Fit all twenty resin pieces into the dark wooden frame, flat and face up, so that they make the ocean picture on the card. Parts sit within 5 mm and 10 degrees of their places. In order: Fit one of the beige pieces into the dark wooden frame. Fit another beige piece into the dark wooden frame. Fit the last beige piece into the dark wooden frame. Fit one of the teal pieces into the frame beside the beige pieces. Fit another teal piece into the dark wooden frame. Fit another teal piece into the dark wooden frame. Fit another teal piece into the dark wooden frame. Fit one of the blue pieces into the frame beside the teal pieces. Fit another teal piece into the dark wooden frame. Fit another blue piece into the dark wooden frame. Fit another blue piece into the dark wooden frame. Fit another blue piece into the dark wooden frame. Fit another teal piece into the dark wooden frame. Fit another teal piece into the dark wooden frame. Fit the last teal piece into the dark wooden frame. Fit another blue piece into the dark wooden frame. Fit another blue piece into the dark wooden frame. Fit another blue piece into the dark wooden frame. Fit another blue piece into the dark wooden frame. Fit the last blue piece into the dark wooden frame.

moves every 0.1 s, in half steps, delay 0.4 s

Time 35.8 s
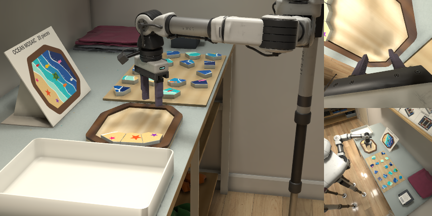C522 R490644621500600500444500583059e570582577

R498500630500486500500
R499500632500484500500
R498500633501484501500e422498575
R498502630503484500500
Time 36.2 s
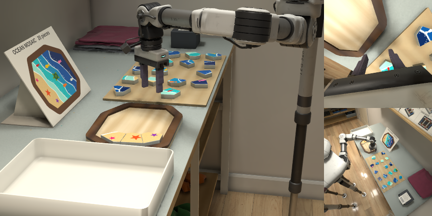C522 R490643652500600500434500575059e555579585

R497506617501486499500
R499512598500488500500
R498516566501492501500
R499518538501496501500
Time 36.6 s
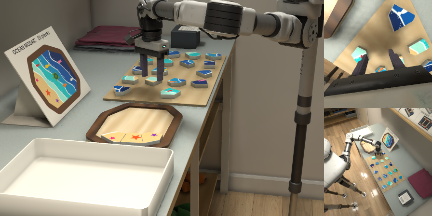C522 R490643680500600500426500568059e539577599

R499516514
R501512504
hold
hold
